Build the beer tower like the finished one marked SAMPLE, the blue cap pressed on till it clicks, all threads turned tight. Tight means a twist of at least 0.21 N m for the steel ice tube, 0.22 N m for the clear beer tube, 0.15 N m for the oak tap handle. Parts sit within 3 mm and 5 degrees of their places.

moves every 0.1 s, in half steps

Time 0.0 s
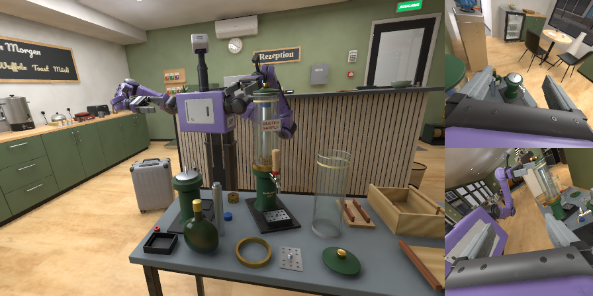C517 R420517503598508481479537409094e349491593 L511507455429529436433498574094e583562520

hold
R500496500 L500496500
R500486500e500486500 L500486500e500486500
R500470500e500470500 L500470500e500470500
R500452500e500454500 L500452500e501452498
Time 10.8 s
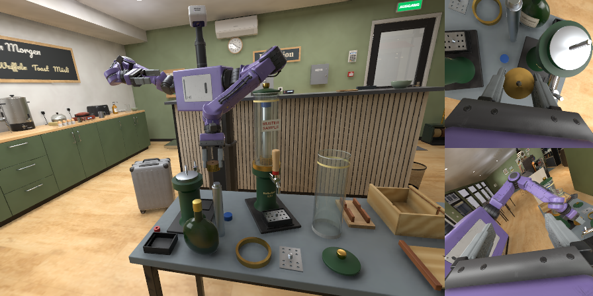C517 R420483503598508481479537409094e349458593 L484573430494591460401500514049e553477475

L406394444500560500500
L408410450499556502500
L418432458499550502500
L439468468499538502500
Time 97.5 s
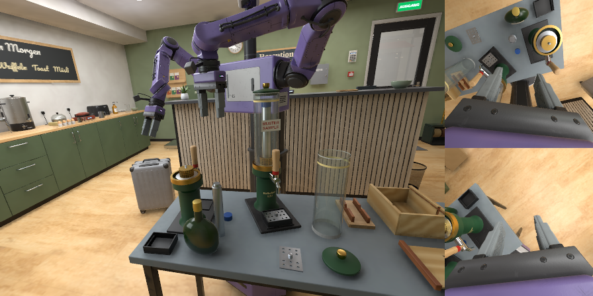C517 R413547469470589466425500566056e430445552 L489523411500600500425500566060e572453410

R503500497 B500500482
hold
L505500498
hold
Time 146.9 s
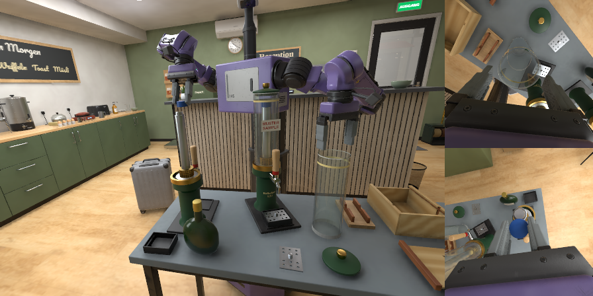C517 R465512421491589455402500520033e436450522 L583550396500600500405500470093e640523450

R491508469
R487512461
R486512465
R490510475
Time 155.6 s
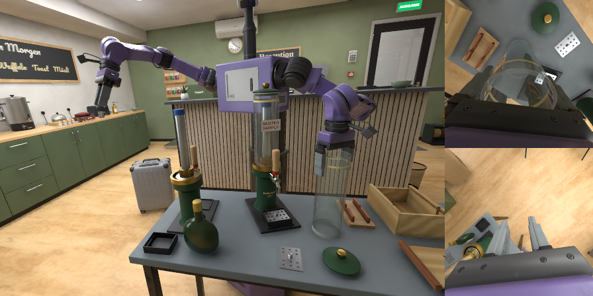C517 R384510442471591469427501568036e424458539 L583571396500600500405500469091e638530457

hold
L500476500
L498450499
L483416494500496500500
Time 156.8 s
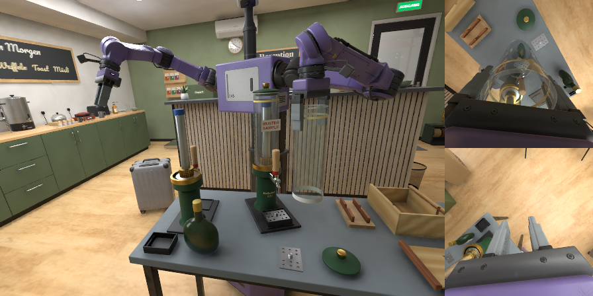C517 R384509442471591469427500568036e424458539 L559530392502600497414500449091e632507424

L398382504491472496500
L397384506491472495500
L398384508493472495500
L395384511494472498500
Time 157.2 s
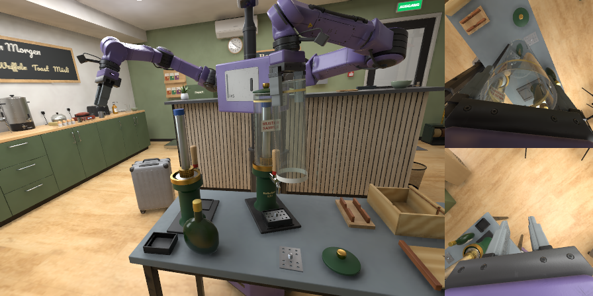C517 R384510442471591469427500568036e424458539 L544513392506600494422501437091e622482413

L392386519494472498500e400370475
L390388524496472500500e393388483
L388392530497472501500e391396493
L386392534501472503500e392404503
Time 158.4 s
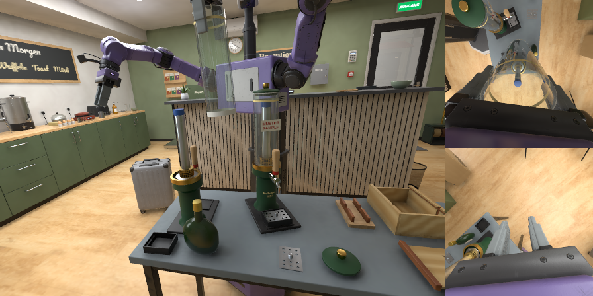C517 R384510442471591469427500568036e424459539 L493465407506600498460501408091e570439420

L374420539502468507500
L371446540501468509500
L374472539500468511500
L391500533500476511500
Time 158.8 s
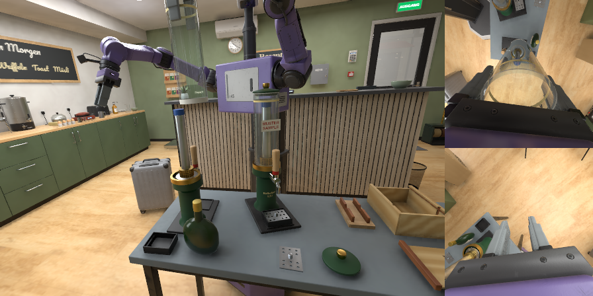C517 R383510442471591469427501568036e424459539 L473456414502600500476500403091e547438432

L414522523500484506500
L444556511
L470590501
L488620498
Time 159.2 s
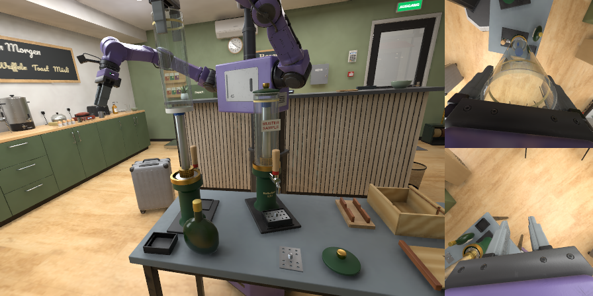C517 R383510442472591468427501568036e424459539 L463465416501600499481499402091e538442433

L500638496
L506648496
L507652498
L506650500
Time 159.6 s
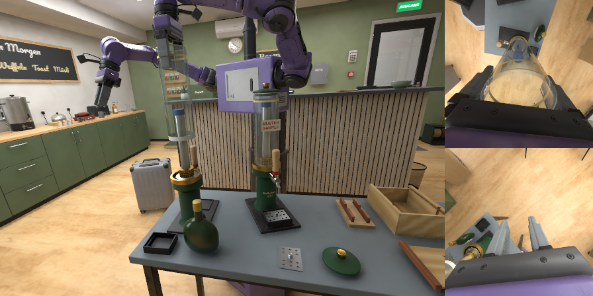C517 R384510442472591469427501568036e424459539 L464488416500600499481499402091e545451419

L506642502
L506628500
L506612500
L506590500
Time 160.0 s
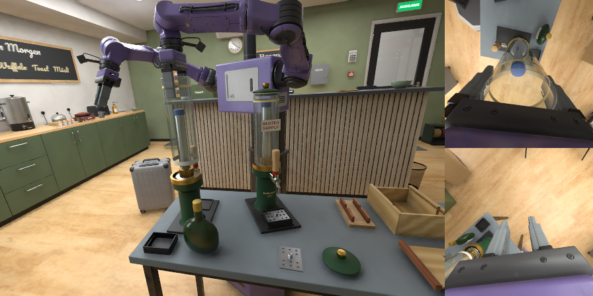C517 R383510442472591469427501568036e424459539 L464508416500600500481500402091e547460411

L504568501
L504542501
hold
hold
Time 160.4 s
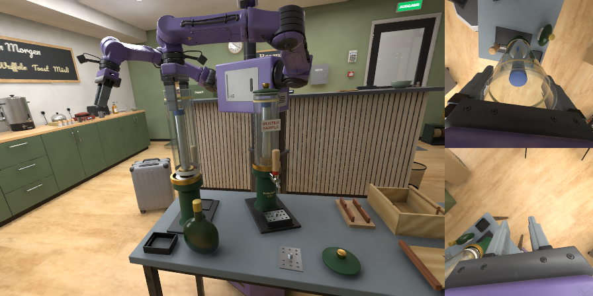C517 R383510442472591469427501568036e424459539 L465516416500600500481500402091e548465409

hold
hold
L491502501
L482508502
L480512501
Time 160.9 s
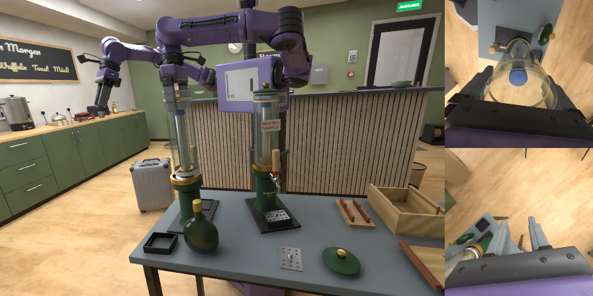C517 R384510442471591469427500568036e424459539 L463517416501600500481500402091e547465409

L487512501
L493510502
L499506502
L502504501
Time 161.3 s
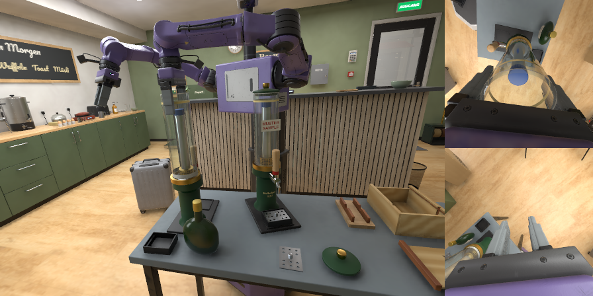C517 R383510442472591469427501568036e424459539 L462519416500600500481500402091e545466409

L502504501
L506502502
L507502505
L509500505
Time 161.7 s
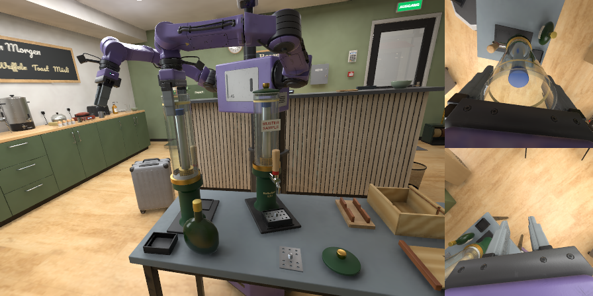C517 R383510442472591469427501568036e424459539 L462519416500600500481500402091e546467409

L507500505
L506504502
L502506501
L500510500
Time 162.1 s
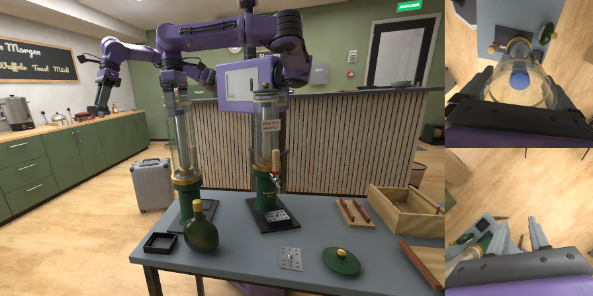C517 R384510442472591469427501568036e424459539 L463520416500600500481500402091e546467408

L500510500
L500508500
hold
hold
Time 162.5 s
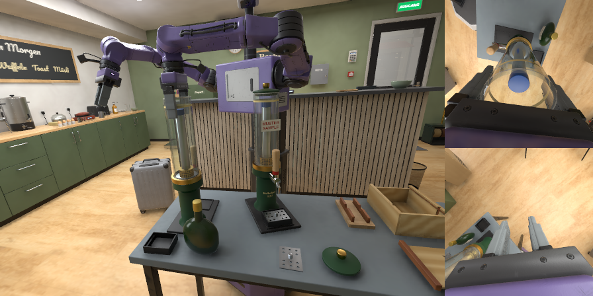C517 R384509442471591469427500568036e424459539 L463522416500600500481500402092e546468408

hold
L499500502500500500500
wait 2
L499500502500528500500
L499500502500560500500
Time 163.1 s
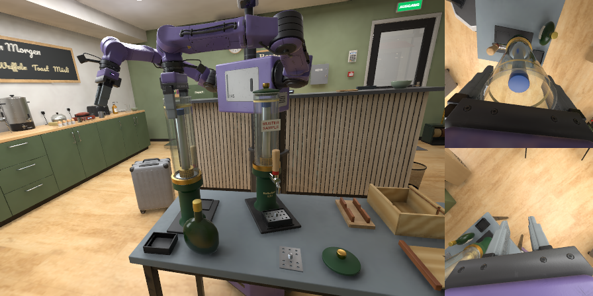C517 R384510442471591469427500568036e424459539 L463522416500600500475500403092e547468408

L499500502500602500500
L501500503500632500500
L501500503500652500500
L501500503500660500500
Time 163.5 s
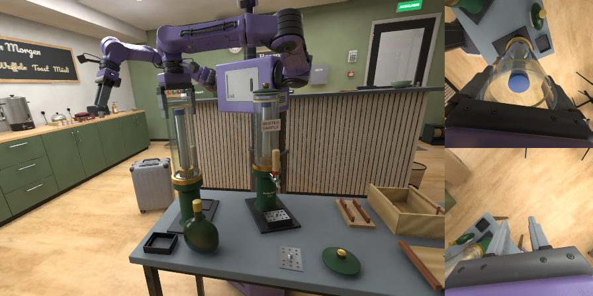C517 R383510442472591469427501568036e424459539 L463522416500600500420500440092e547467408

L501500503500662500500
L503500503500664500500
L503500503500664500500
L503500503500664500500
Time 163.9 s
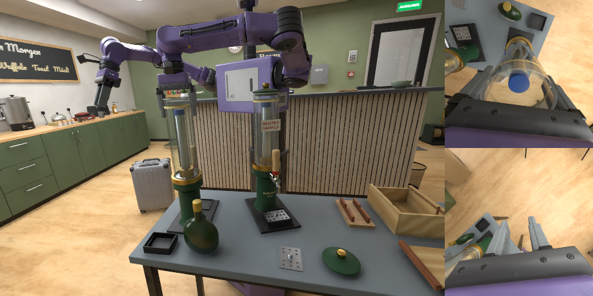C517 R383510442472591469427501568036e424459539 L463522416500600500401500511092e547465409

L505500504500664500500
L505500504500664500500
L505500504500664500500
L505500504500664500500
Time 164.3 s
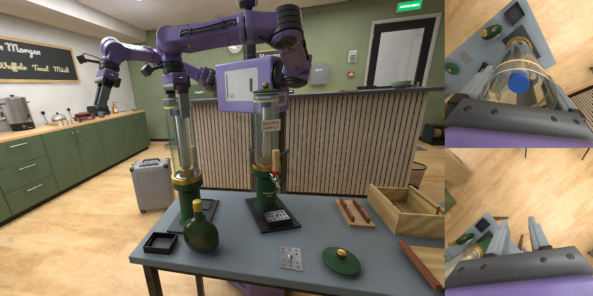C517 R383510442472591469427501568036e424459539 L463522416500600500454500589091e547464409

L505500504500664500500
L505500504500664500500
L506500502500664500500
L506500502500664500500
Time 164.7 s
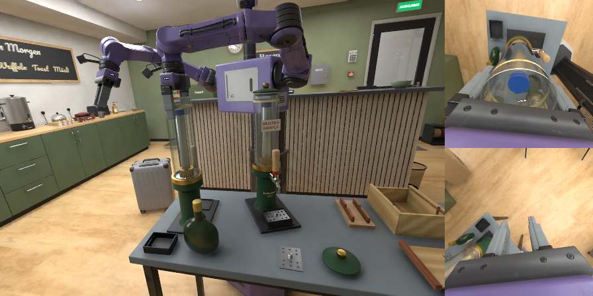C517 R383510442472591469427501568036e424459539 L463522416500600500538500592091e547463410

L506500502500664500500
L506500502500664500500
L506500502500664500500
L506500502500664500500
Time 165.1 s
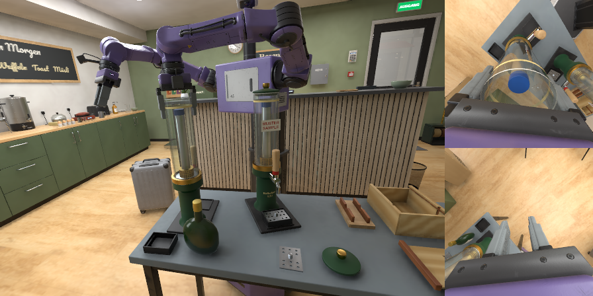C517 R383510442472591469427501568036e424459539 L463522416500600500595500530091e547462410

L506500502500664500500
L506500502500660500500
L506500502500640500500
L504500501500614500500
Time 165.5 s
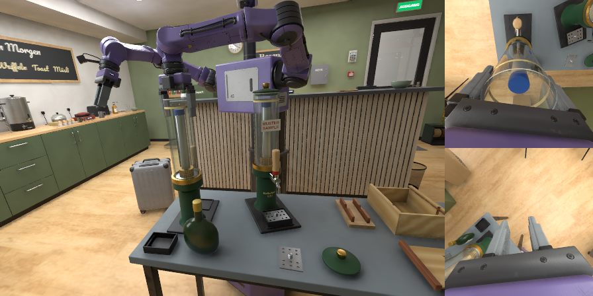C517 R383510442472591469427501568036e424459539 L463522416500600500587500451091e547462411

L504500501500576500500
hold
hold
hold
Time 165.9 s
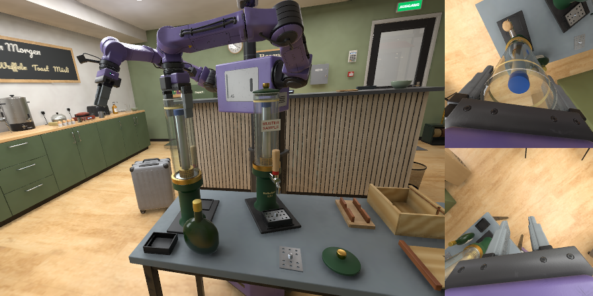C517 R383510442472591469427501568036e424459539 L463522416500600500573500431091e547461411

hold
hold
L504502501500500500510
hold
L504496501
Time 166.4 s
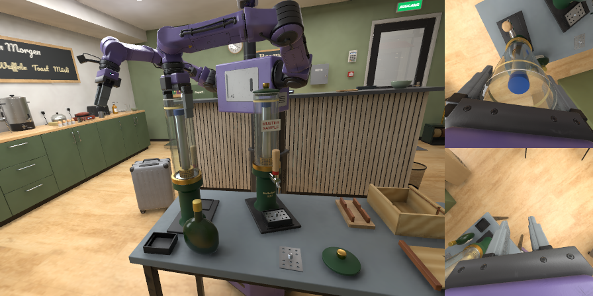C517 R383510442472591469427501568036e424459539 L463522416500600500572500431094e547462411

L500464500
L498434499500496500500
L498434499500470500500
L499456502500438500500
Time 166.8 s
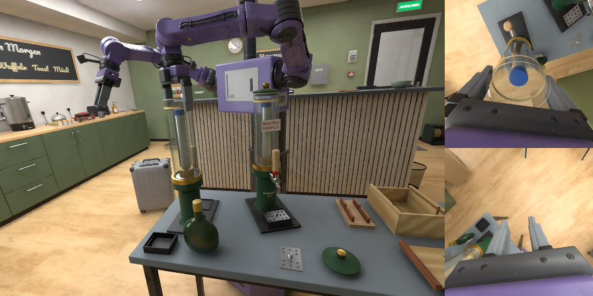C517 R383510442472591469427501568036e424459539 L463516416500600500574500433094e547459412

L502482501500398500500
L500494500500368500500
L499500497500348500500
L498500499500340500500
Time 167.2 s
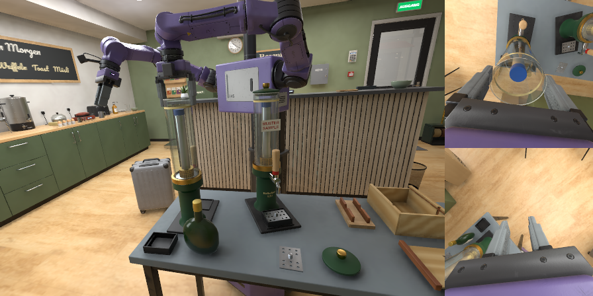C517 R384510442471591469427501568036e424459539 L463513416500600500599500488094e547458413

L500500500500336500500
L502500501500336500500
L502500501500334500500
L502500501500334500500
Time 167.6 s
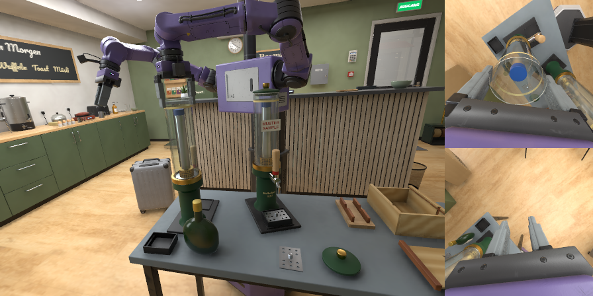C517 R384510442471591468427501568036e424459539 L463513416500600500573500568094e547458412

L500500500500334500500
L500500500500334500500
L500500500500336500500
L500500500499336502500
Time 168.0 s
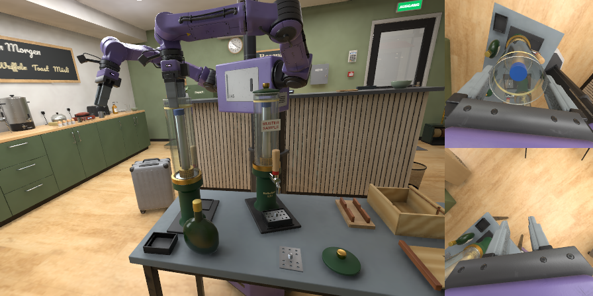C517 R384510442472591469427501568036e424459539 L463513416500600500505500600094e547459412

L500500500500336500500
L500500500500334500500
L500500500500334500500
L500500500500338500500
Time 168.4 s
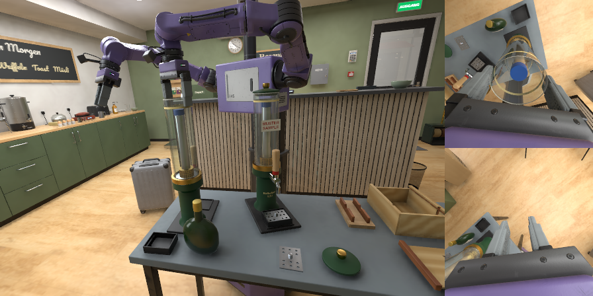C517 R384510442471591469427501568036e424459539 L463513416500600500419500559094e547460412

L500500500500358500500
L502500501500384500500
L502498501500422500500
L502498501500454500494
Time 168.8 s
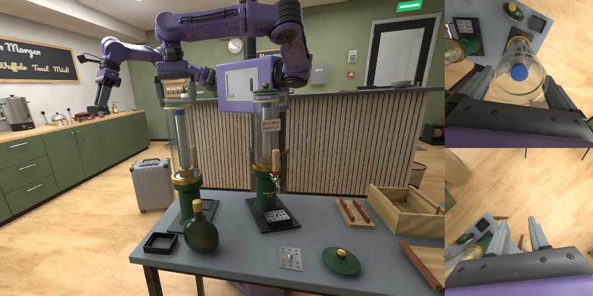C517 R384510442472591469427501568036e424459539 L463513416500600500400500496094e547460411

L500498500500478500500
L500500500500490500494
hold
L502500501500504500500
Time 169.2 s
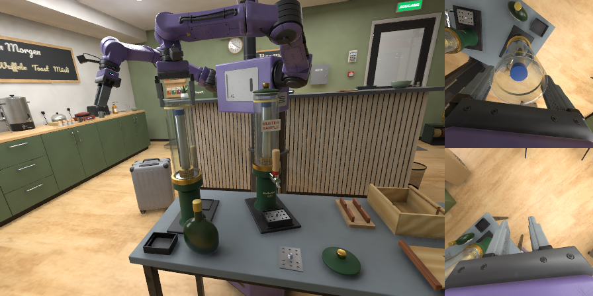C517 R383510442472591469427501568036e424459539 L463513416500600500401500486089e547460411

L502500501500528500494
L502500501500556500500
L502500501500592500500
L502500501500620500500
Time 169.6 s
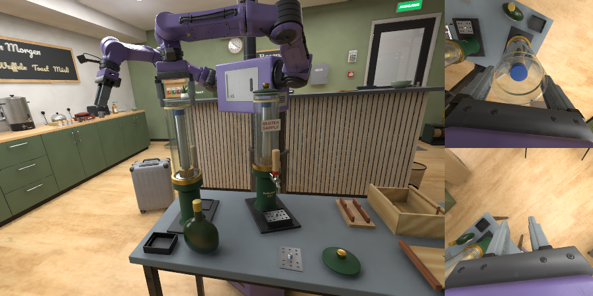C517 R383510442472591469427501568036e424459539 L463513416500600500400500508089e547460411

L502500501500638500500
L502500501500646500500
L502500501500648500500
L502500501500648500500
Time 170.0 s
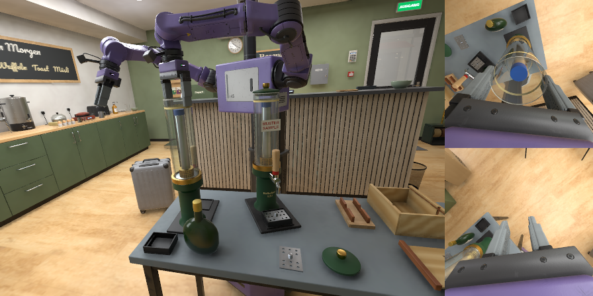C517 R383510442472591469427501568036e424459539 L463513416500600500433500574089e547459412

L502500501500648500500
L502500501500650500500
L501500503500650500500
L501500503499650502500
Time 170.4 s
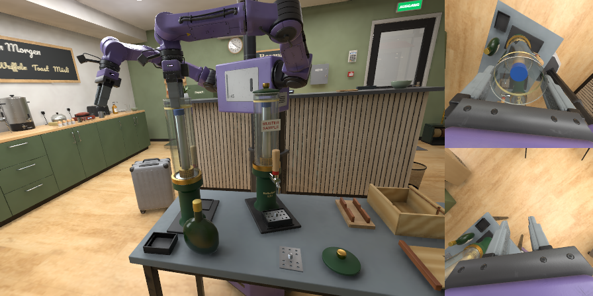C517 R383510442472591469427501568036e424459539 L463513416500600500506500600089e547459412

L501500503499650502500
L501500503499650502500
L501500503499650502500
L501500503499650502500
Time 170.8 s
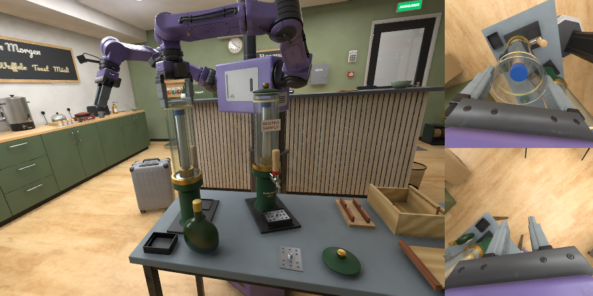C517 R383510442472591469427501568036e424459539 L463514416500600500575500566089e547458412

L501500503499650502500
L501500503499650502500
L501500503499650502500
L501500503499646502500
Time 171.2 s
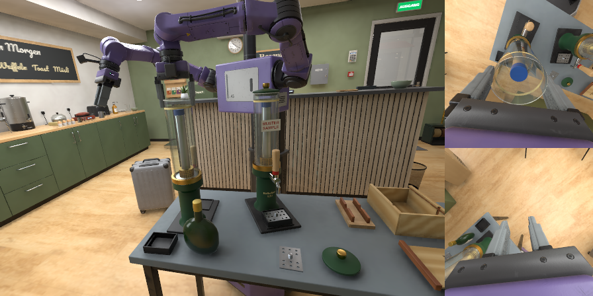C517 R383510442472591469427501568036e424459539 L463514416501600500600499492089e547458413

L503500503499628502500
L503500503500604500500
L503500503500568500500
hold
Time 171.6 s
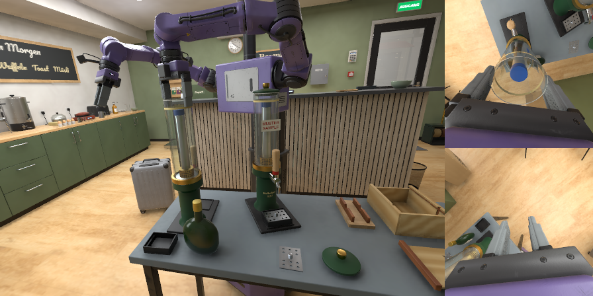C517 R383510442472591469427501568036e424459539 L463514416500600500577500436089e547458413

hold
hold
L503500503500502500500
hold
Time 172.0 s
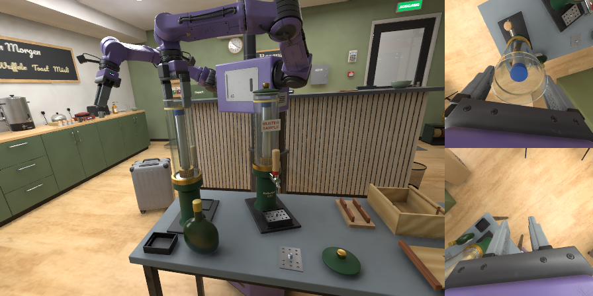C517 R383510442472591469427501568036e424459539 L463514416500600500573500431089e547458413

hold
L503500503500500500510
hold
hold
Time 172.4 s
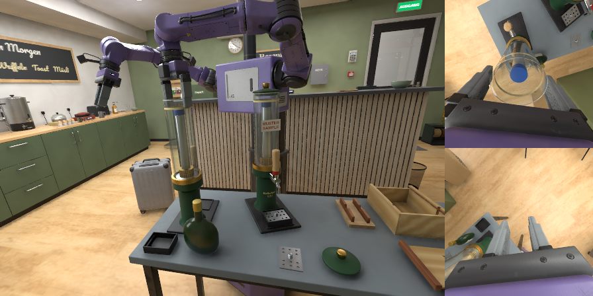C517 R384510442472591469427501568036e424459539 L463514416501600500572499431094e547458413

hold
L498500499500494500500
L498500499500470500500
L498500499500438500500
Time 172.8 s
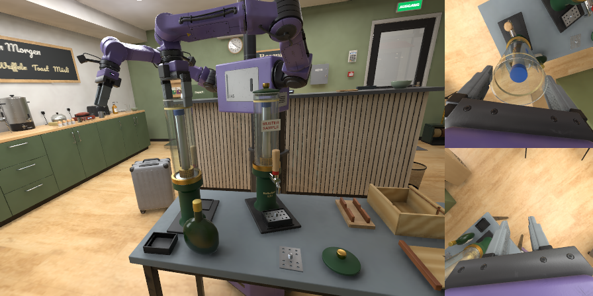C517 R384510442472591469427501568036e424459539 L463514416501600500575499433094e547458413

L498500499500398500500
L500500500499368502500
L500500500499348502500
L500500500499340502500
